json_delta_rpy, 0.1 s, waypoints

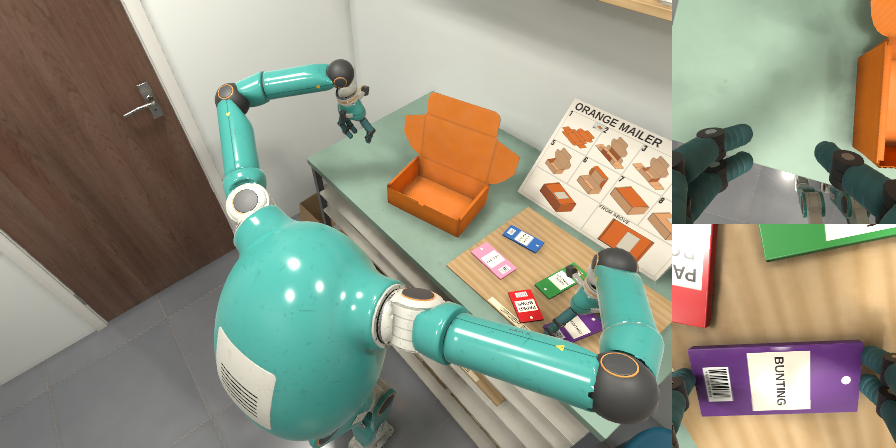R 388 -476 26, 0 1 -100, 86 -50 0, 121, tips 0 -75 145, 12 63 146, -12 63 146. L 513 255 186, 21 -1 -98, -2 -100 0, 45, tips 0 31 146, 12 -31 146, -12 -31 147. Base. Camera -252 -439 979, 43 50 -75, 65 -75 -12

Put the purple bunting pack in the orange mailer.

{"right": {"position": {"x": 0.5, "y": 0.2, "z": 37.4}, "rotation": {"roll": 0.1, "pitch": 0.0, "yaw": 0.0}, "grip": 0.84, "thumb": {"thumb_x": 0.0, "thumb_y": 5.6, "thumb_z": 2.1}, "index": {"index_x": 0.0, "index_y": -4.3, "index_z": 0.8}, "middle": {"middle_x": 0.0, "middle_y": -4.5, "middle_z": 0.9}}, "left": {"position": {"x": -0.9, "y": -0.5, "z": 0.6}, "thumb": {"thumb_x": 0.0, "thumb_y": -1.1, "thumb_z": 0.3}, "index": {"index_x": 0.0, "index_y": 0.1, "index_z": 0.0}, "middle": {"middle_x": 0.0, "middle_y": 0.3, "middle_z": 0.0}}, "base": {"forward": -0.2, "left": 0.7, "turn_left": 0.0}}
